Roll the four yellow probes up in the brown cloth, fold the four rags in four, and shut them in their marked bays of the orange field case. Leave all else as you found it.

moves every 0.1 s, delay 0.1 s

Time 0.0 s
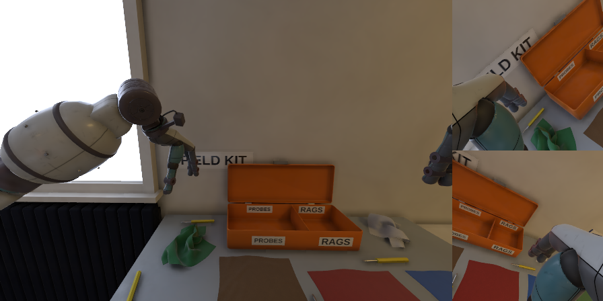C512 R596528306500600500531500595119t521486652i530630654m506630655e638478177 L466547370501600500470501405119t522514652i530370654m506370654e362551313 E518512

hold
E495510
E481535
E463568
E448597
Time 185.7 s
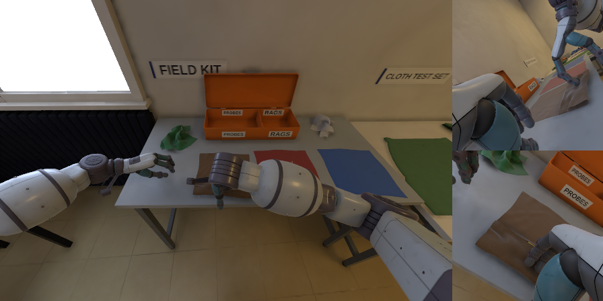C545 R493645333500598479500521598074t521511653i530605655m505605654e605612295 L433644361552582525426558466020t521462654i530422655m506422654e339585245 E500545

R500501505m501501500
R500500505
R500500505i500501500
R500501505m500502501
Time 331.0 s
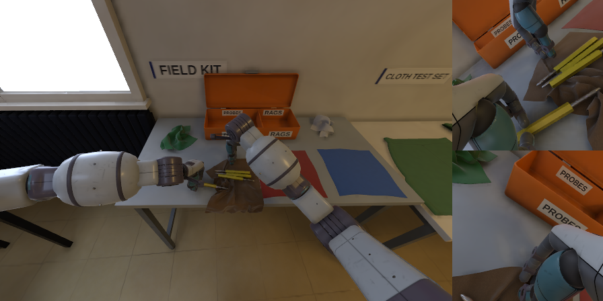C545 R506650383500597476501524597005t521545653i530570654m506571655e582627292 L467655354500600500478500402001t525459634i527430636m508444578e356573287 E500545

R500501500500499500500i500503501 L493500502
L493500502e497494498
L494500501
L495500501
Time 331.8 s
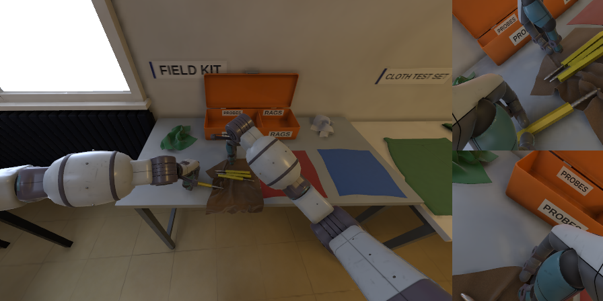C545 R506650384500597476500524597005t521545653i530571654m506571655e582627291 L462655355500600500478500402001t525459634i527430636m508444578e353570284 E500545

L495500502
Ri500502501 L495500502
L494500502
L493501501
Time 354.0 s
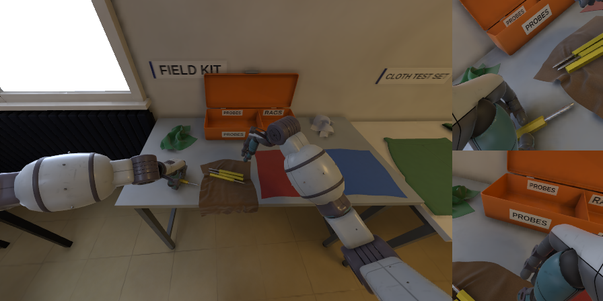C545 R522638379463592484500517599015t521540654i530575655m506576655e600633273 L447657357500600500477500403003t524460633i527426635m508446593e345567274 E500545

L500501500t500497499i500503499m500500496
Lm500500496
Lm500500496
Lm500500496
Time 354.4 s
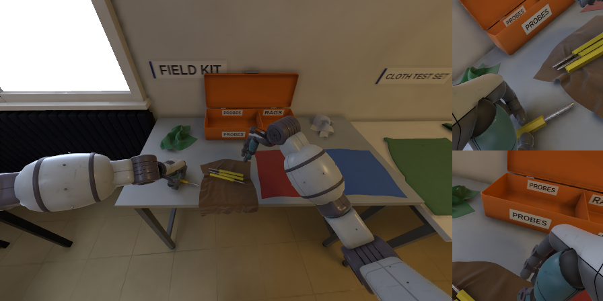C545 R522638379463592484500517599015t521540654i530575655m506576655e600633273 L447657357500600500477500403002t524459632i527427634m509446588e345567274 E500545

Lm500500496
hold
Lm500499498
hold
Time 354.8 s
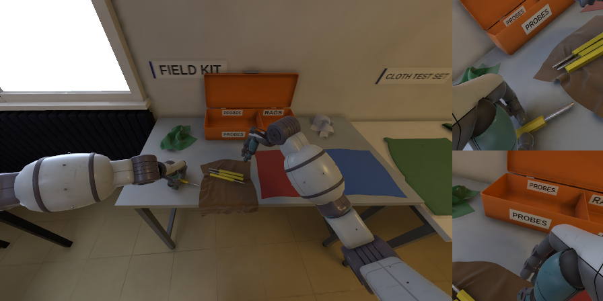C545 R522638379463592484500517599015t521540654i530575655m506576655e600633273 L447657357500600500477500403002t524459633i527427634m509446582e345567274 E500545

L500499500
L500497500
L500493500
L500491500
L500490500
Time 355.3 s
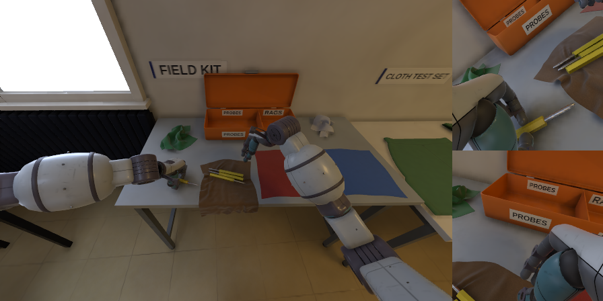C545 R522638379463592484500517599015t521540654i530575655m506576655e600633273 L447655357500600500477500403002t524459633i527427634m509445582e345566274 E500545

L500490500t501497499m500499499
L500490500i500503500
L500491500
L500491500
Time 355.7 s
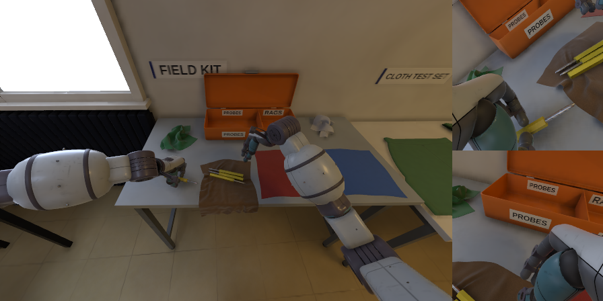C545 R522638379463592484500517599015t521540654i530575655m506576655e600633273 L447652357500600500477500403002t524458633i527428635m509445581e344565273 E500545

L500491500t500497499
L500492500t500496499i501503498
L500495500
hold
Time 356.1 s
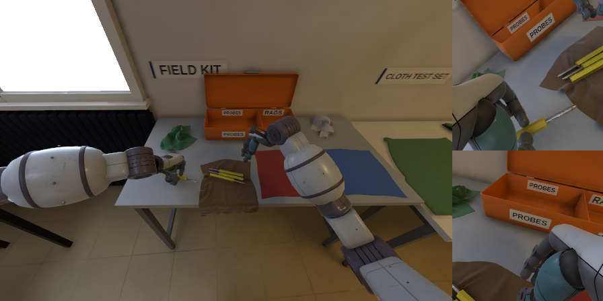C545 R522638379463592484500517599015t521540654i530575655m506576655e600633273 L447648357500600500477500403001t524458633i527428635m509444581e344564273 E500545

hold
hold
L503499500
L507499499
L512498498
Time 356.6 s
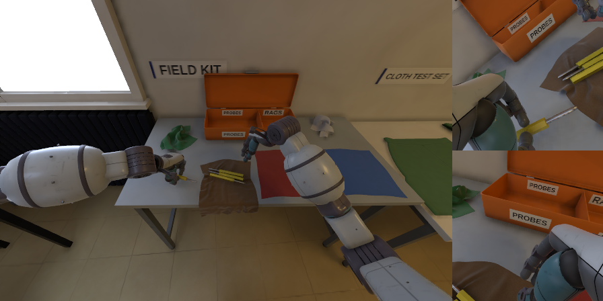C545 R522638379463592484500517599015t521540654i530575655m506576655e600633273 L447647357500600500477500403001t524458633i527428635m509444581e344564273 E500545

L515498497e507501511
L519497496
L523497496
L525498495
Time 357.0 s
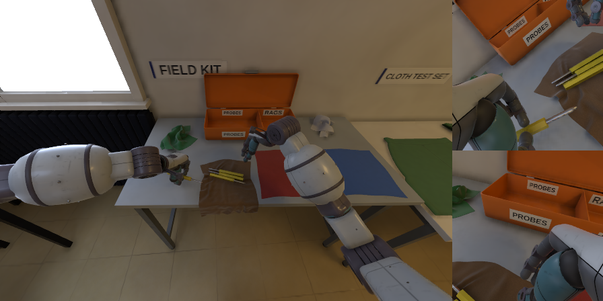C545 R522638379463592484500517599015t521540654i530575655m506576655e600633273 L453646356500600500477500403001t524458633i527428635m509444581e346564277 E500545

L525498495500499501500
L525498495
L526499496500499500500e516506519
L525500497500498500500
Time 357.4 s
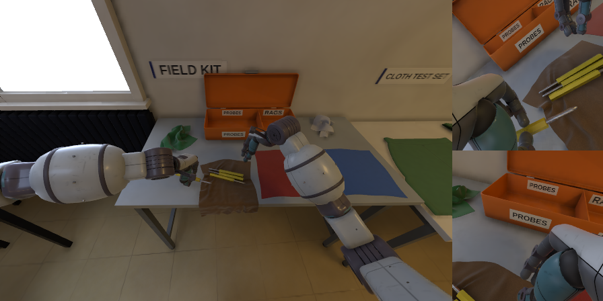C545 R522638379463592484500517599015t521540654i530575655m506576655e600633273 L463646354500600500478500402001t524458633i527428635m509444581e352568284 E500545

L525500497500498500500
L525501496500497500500
L525501496
L525501496500498500500e520508518
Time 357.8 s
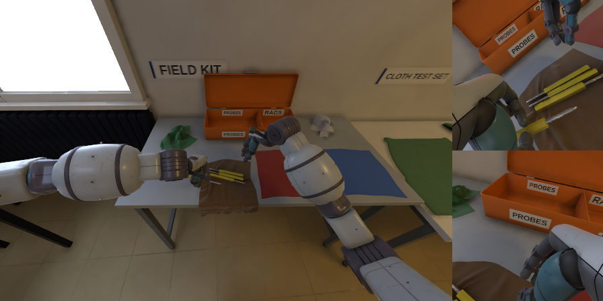C545 R522638379463592484500517599015t521540654i530575655m506576655e600633273 L473646352500600500481500402001t524458633i527428635m509444581e359571291 E500545

L525501496500498501500e521507519
L525501496500497501500e522508518
L525502496500497500500e522510517
L525501497500497500500
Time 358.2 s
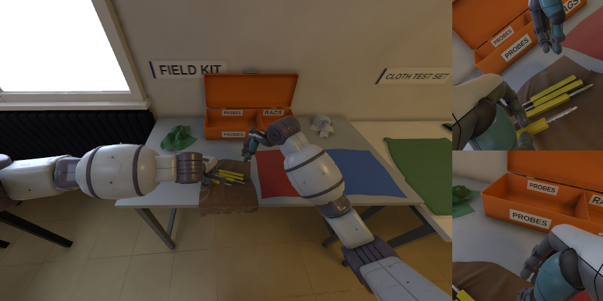C545 R522638379463592484500517599015t521540654i530575655m506576655e600633273 L484646350500600500484500401001t524458633i527428635m509444581e367575298 E500545

L525502496
L524504496501498500500
L522509496501498500500
L515514498
